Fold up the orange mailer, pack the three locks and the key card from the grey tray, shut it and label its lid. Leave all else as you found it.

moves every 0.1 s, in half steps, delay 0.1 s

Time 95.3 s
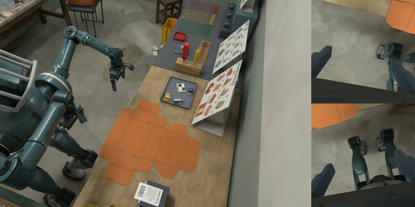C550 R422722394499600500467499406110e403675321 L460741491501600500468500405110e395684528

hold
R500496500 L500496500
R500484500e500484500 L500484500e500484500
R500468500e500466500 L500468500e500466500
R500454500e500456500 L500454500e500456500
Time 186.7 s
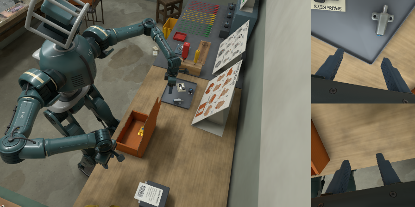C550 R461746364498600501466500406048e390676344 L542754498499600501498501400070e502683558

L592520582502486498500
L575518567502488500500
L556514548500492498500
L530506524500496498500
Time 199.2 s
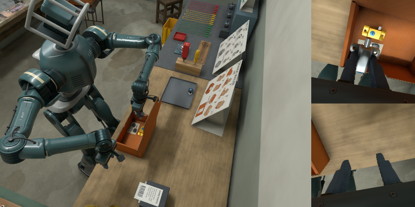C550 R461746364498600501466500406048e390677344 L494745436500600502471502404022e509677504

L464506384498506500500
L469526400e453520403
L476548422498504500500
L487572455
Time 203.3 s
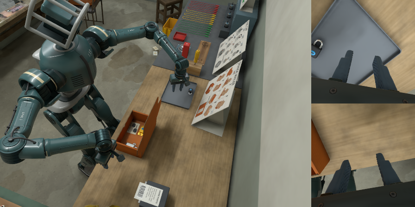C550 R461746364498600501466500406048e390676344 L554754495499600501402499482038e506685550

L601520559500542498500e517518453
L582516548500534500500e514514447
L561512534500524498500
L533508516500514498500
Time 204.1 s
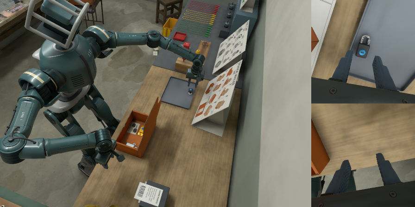C550 R461746364498600501466500406048e390676344 L578759510500600501401499516038e510690537

L502524504500508500500
L503546508500516500500
L500552506500514500500
L500544504500508500500
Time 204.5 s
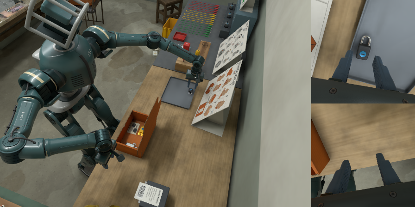C550 R461746364498600501466500406048e390676344 L578764511500600501402499522038e510693536

L500538502
L500534500500502500500
L500520500
L500516500500500500493
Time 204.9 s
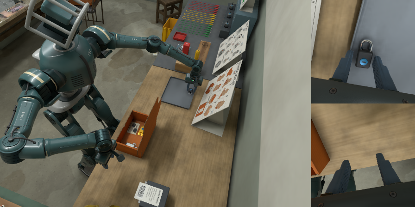C550 R460746364498600501466500406048e390676344 L578771512500600501403500525037e510697533

hold
hold
L494516502502500504493
hold
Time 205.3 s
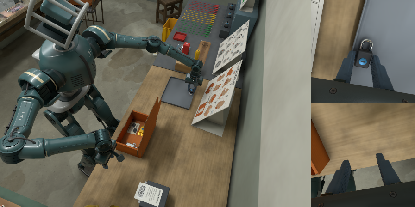C550 R460746364498600501466501406048e390676344 L579771511502600500403502525030e510697534

hold
hold
L492516503502502504493
hold
hold
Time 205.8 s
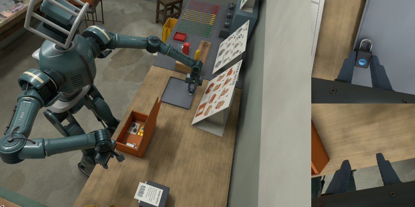C550 R460746364498600501466501406048e390676344 L579771511502600501403502525028e510697534

L492482503
L490448499502500506500
L483418489500492502500e497448536
L462416475500482500500
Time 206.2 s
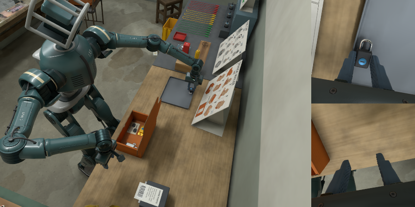C550 R461746364498600501466500406048e390676344 L578767511500600502403499525027e510695536

L433438459500470498500
L408464443500462500500
L395478435500456500500
L391482432500454500500e488482529
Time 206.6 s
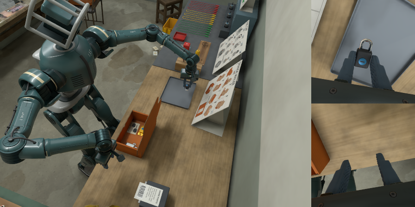C550 R461746364498600501466500406048e390676344 L568754505501600502401501510027e507686547

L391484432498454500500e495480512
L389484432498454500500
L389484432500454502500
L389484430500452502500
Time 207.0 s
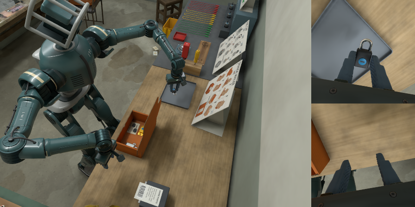C550 R461746364498600501466500406048e390676344 L542750489501600501404501473027e505682552

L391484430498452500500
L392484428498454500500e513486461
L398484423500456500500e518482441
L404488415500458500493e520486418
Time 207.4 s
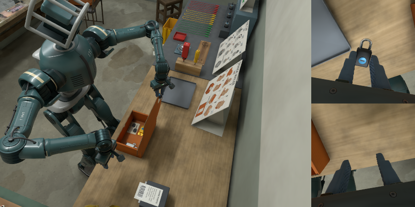C550 R461746364498600501466500406048e390676344 L522747476501600501416501446025e507680546

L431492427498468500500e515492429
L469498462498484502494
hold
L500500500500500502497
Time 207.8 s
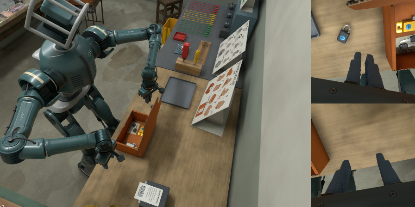C550 R461746364498600501466500406048e390676344 L505745460500600501433501426009e510678533

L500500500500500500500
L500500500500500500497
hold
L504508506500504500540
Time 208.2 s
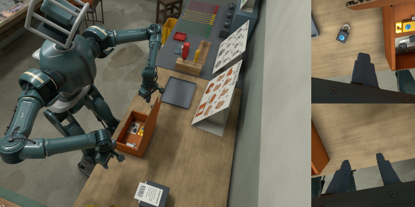C550 R461746364498600501466500406048e390676344 L505745460500600501433501426000e510678533

L513528517500512500540
L524548530498520500540
L531560540498526500539
L531564542498528500500
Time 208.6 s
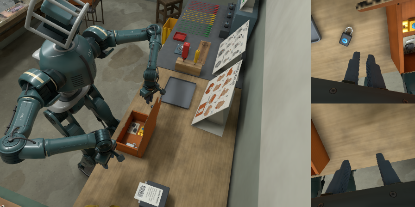C550 R461746364498600501466501406048e390676344 L507749463500600501429501430014e510681536

L529566538498526500500
L522566528500520500500
L511564515500512500500e500522498
L504558506
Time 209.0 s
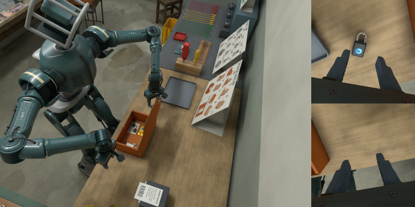C550 R461746364498600501466500406048e390676344 L514764472500600500416500446048e508687543

L502546500
L498532500
L498516500
L500504500
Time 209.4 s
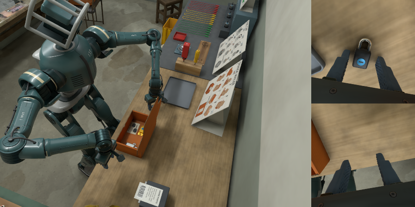C550 R461746364498600501466500406048e390676344 L514774472500600500415500447048e509691541

hold
L500498500500500500493
L500500500
L500500500500500500493
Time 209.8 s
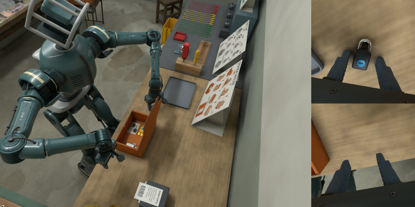C550 R461746364498600501466500406048e390676344 L514775472500600500415500447043e509691541

hold
L500500500500500500493
hold
L500500500500500500493
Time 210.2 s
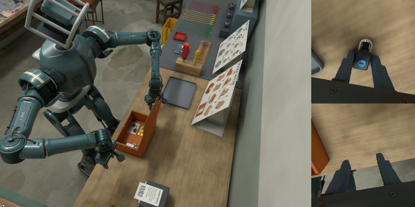C550 R461746364498600501466500406048e390676344 L514775472500600500415500447029e509691541

hold
hold
hold
L500466500500500500493
L498432498500496500500
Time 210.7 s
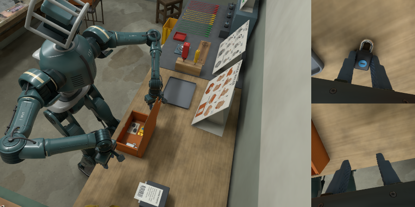C550 R461746364498600501466500406048e390676344 L514775472500600500415500447027e509691541

Re500500500 L487402489500482500500e499454508
L472392480500464500500
L455400461500446500500
L444424444502434500500
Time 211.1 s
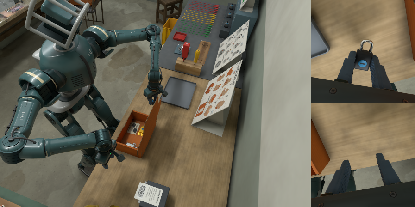C550 R461746364498600501466500406048e390676344 L512757470500600499423500436027e508683543

L444452418502444500500e514470415
L448472395500460500500
L455486381500474500500
L459494379498484500500
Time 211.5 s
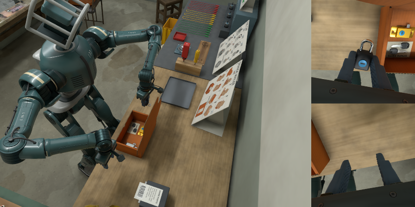C550 R461746364498600501466500406048e390677344 L501745457500600500450501413027e511677526

L461500379498488500500
L463504380498488500500e477508383
L466524394498490500500e472514396
L474546414498492500500e472524418
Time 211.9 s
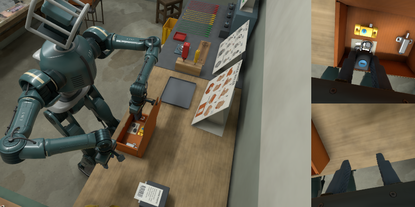C550 R461746364498600501466500406048e390677344 L493744431500600501462501408027e508679500

L484574447
L494590474498498500500
L499596492
L502588498
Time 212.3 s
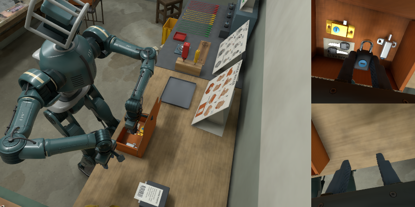C550 R461746364498600501466500406048e390676344 L488758416500600501467500406027e503686486

L502568500
L502546500e496518496
L500524502
L500508500500500500511
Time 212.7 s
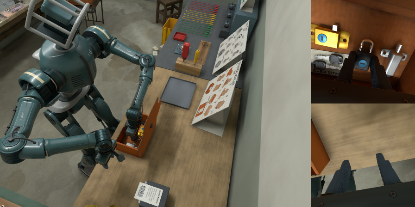C550 R461746364498600501466500406048e390677344 L488772415500600500467500406027e502695485

hold
hold
hold
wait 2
L498468502
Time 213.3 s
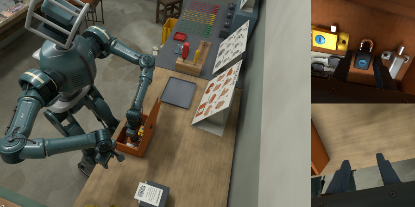C550 R461746364498600501466500406048e390677344 L488774415500600500467500406038e502695484

L496432502
L494398502
L495384508500504500500e509434517
L500380522500524500500e512432529
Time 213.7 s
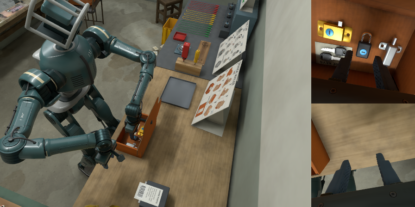C550 R461746364498600501466500406048e390677344 L487765416500600500467500406038e503688486

L505388536500546500500e513438539
L512410549502562500500
R502500506500500500460 L516432557502572500500
R514500529506500498460 L518448559500578500500
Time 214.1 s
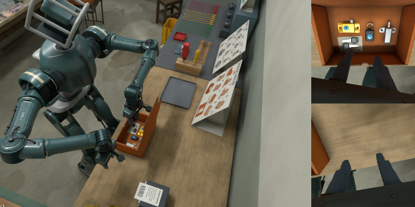C550 R461746364498600501466500406048e390676344 L488738423500600500441500419038e506676495

R526504556512500495460 L522454559500580500500
R540506583516500493465 L526456558502578500500
R547508599517500491500 L534454556502578500512e506482558
R547506599517500491500 L550450551502578500500
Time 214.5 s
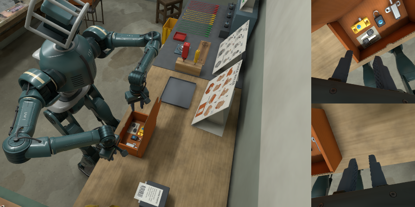C550 R466747374501600508466508406017e395677345 L492728435500600499407500464038e509673508

R538508583516500493500 L567448545502576500500
R526524554512498495500e533510510 L589448534502570502500
R514540527 L602452519502558502500
R507544508504500498500 L588464494500536502500
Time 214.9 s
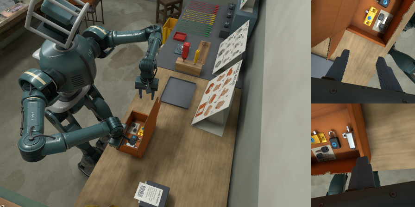C550 R474748391506598518467519407000e405679347 L503718444500600500401500512050e510670519

R502536502 L564480469
R498522498 L526492442
L493498426e488490425
L477502426e485488429
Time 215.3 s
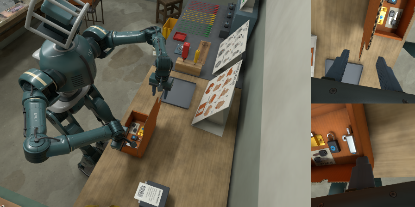C550 R475756393507598520468521408000e406682348 L520711440498600500406498533050e509669512

L479502437
L487500463500500500500
hold
hold
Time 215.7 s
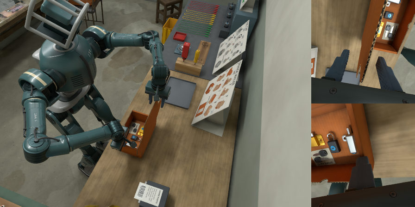C550 R475756393508598520468522408000e406683347 L516711427499600500406499533050e506668500

hold
L498496500500500498497
L496492502
L496492502500500498497
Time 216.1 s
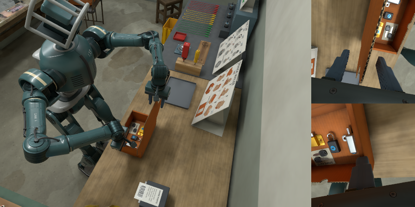C550 R475756393508598520468521408000e406683347 L515711427499600500406499533047e506668500

hold
L500500500500500500497
hold
L500500500500500500497
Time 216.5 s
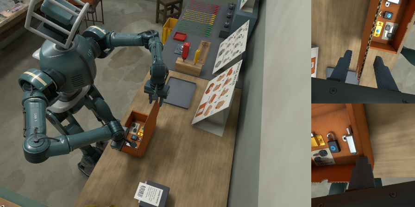C550 R475756393508598520468522408000e406683347 L515710427500600500406500533041e506667500

hold
L500500498500500500497
hold
L500502500500500500497
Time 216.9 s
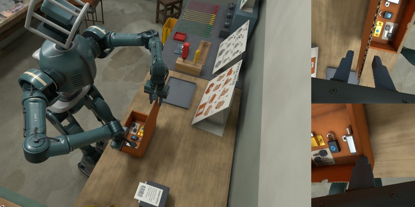C550 R475756393508598520468522408000e406683347 L515710428500600500406500533035e506667500

L502502500
L502500500500500500497
hold
L500500500500500500497
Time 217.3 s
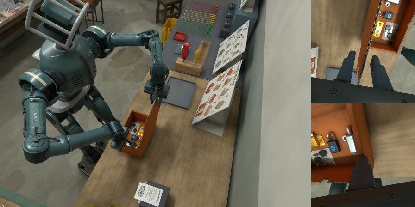C550 R475756393508598520468521408000e406683347 L515710427500600500406500533029e506667500

hold
L500500500500500500497
hold
L500500498500500500497
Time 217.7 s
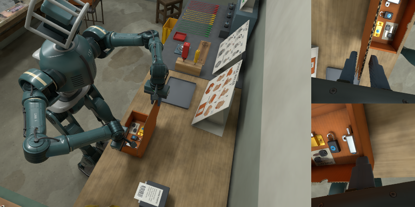C550 R475756393508598520468522408000e406683347 L515710428500600500406500533023e506667501

hold
L500500500500500500497
hold
L502500500500500502497
